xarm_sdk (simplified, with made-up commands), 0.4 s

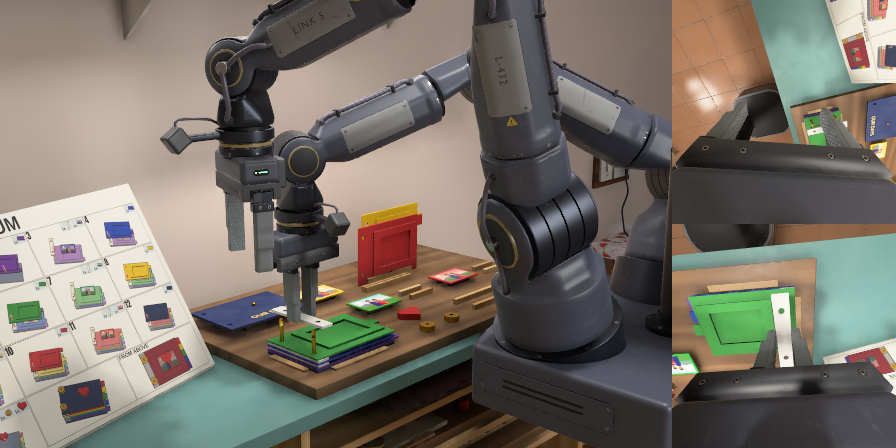R 403 279 94, 0 0 -100, -1 100 0, 19. L 320 431 229, 0 0 -100, 94 -34 0, 96. Base. Camera -524 1078 519, 71 -67 -24, -69 -73 -2
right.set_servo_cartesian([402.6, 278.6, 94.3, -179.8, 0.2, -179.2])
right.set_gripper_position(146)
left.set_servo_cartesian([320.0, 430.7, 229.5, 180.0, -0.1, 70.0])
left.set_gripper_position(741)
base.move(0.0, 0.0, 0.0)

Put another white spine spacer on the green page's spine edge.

right.set_servo_cartesian([403.2, 286.2, 88.7, -179.9, 0.2, -179.2])
right.set_gripper_position(0)
left.set_servo_cartesian([320.1, 430.7, 229.5, 180.0, -0.1, 70.0])
base.move(0.1, 0.0, 0.0)
